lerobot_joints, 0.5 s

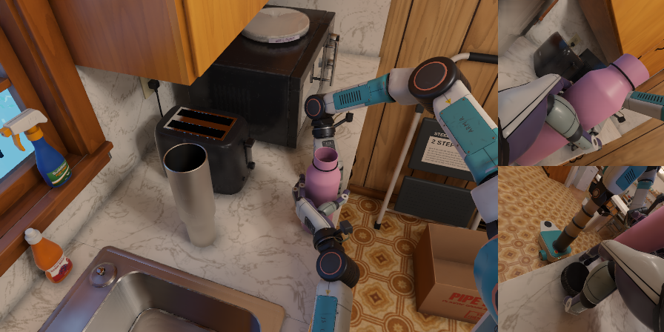R joints -61 116 21 68 148 -84 -143, 379 -507 20, 0 0 -100, -50 86 0, 76, tips 15 2 122, 24 93 122, 6 93 123, -9 32 78, -18 32 71. L joints 40 -3 -76 95 -22 -28 147, 381 -363 140, -13 -99 0, -99 13 0, 93, tips 15 10 122, 21 -104 119, 4 -105 123, -13 -106 119, -28 -101 99. Torso joints 443. Camera 306 257 809, 29 -65 -70, -93 -36 -4
{"right_j1.pos": -60.7, "right_j2.pos": 115.8, "right_j3.pos": 21.0, "right_j4.pos": 67.8, "right_j5.pos": 148.0, "right_j6.pos": -84.1, "right_j7.pos": -143.1, "right_grip.pos": 82, "right_thumb_x.pos": 15.3, "right_thumb_y.pos": 1.7, "right_thumb_z.pos": 121.9, "right_index_x.pos": 23.6, "right_index_y.pos": 92.7, "right_index_z.pos": 122.0, "right_middle_x.pos": 6.1, "right_middle_y.pos": 93.3, "right_middle_z.pos": 122.9, "right_ring_x.pos": -8.8, "right_ring_y.pos": 31.6, "right_ring_z.pos": 78.3, "right_little_x.pos": -18.4, "right_little_y.pos": 31.8, "right_little_z.pos": 70.6, "left_j1.pos": 40.5, "left_j2.pos": -2.8, "left_j3.pos": -76.1, "left_j4.pos": 95.4, "left_j5.pos": -22.2, "left_j6.pos": -27.8, "left_j7.pos": 146.7, "left_grip.pos": 100, "left_thumb_x.pos": 14.9, "left_thumb_y.pos": 10.2, "left_thumb_z.pos": 121.8, "left_index_x.pos": 21.5, "left_index_y.pos": -103.9, "left_index_z.pos": 118.9, "left_middle_x.pos": 3.7, "left_middle_y.pos": -105.0, "left_middle_z.pos": 122.9, "left_ring_x.pos": -12.5, "left_ring_y.pos": -106.1, "left_ring_z.pos": 119.4, "left_little_x.pos": -28.0, "left_little_y.pos": -101.2, "left_little_z.pos": 98.6, "t1.pos": 442.6}

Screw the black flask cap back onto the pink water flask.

{"right_j1.pos": -60.9, "right_j2.pos": 115.9, "right_j3.pos": 21.0, "right_j4.pos": 67.7, "right_j5.pos": 148.1, "right_j6.pos": -84.0, "right_j7.pos": -143.2, "right_grip.pos": 68, "right_thumb_x.pos": 15.3, "right_thumb_y.pos": 6.6, "right_thumb_z.pos": 121.9, "right_index_x.pos": 23.6, "right_index_y.pos": 81.7, "right_index_z.pos": 123.0, "right_middle_x.pos": 6.1, "right_middle_y.pos": 88.3, "right_middle_z.pos": 122.9, "right_ring_x.pos": -8.9, "right_ring_y.pos": 31.5, "right_ring_z.pos": 77.5, "right_little_x.pos": -17.9, "right_little_y.pos": 32.2, "right_little_z.pos": 70.7, "left_j1.pos": 40.4, "left_j2.pos": -2.8, "left_j3.pos": -76.1, "left_j4.pos": 95.4, "left_j5.pos": -22.2, "left_j6.pos": -27.8, "left_j7.pos": 146.7, "left_grip.pos": 98, "left_thumb_x.pos": 14.9, "left_thumb_y.pos": 4.2, "left_thumb_z.pos": 121.8, "left_index_x.pos": 21.5, "left_index_y.pos": -103.8, "left_index_z.pos": 119.4, "left_middle_x.pos": 3.7, "left_middle_y.pos": -100.0, "left_middle_z.pos": 122.9, "left_ring_x.pos": -12.5, "left_ring_y.pos": -101.1, "left_ring_z.pos": 119.4, "left_little_x.pos": -28.0, "left_little_y.pos": -98.2, "left_little_z.pos": 100.6, "t1.pos": 443.1}
